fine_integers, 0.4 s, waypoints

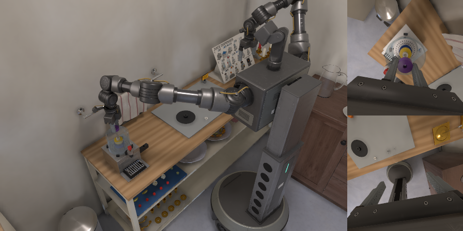R 372 -200 1175, 0 0 -100, 0 -100 0, 110. L 494 691 1015, 0 0 -100, 64 -77 0, 36. Base. Camera -621 1094 2094, 61 -44 -66, -61 -79 -4
37225,-19994,117476,-31415,-4,8,11000,49429,69091,101534,-29524,-10703,67,3647,0,0,0

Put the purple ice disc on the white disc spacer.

37231,-20013,117469,-31412,-4,8,11000,49468,69043,100927,-29526,-10703,49,3181,-2,0,-1
